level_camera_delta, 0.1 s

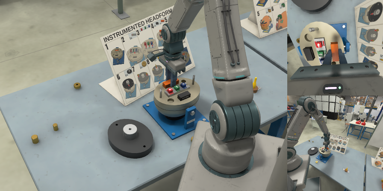R 111 932 1132, 1 100 0, -52 1 85, 21. Base. Camera 1079, 0 66 75, 100 -1 0

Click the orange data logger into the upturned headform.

R500502500500500500479 B500500500
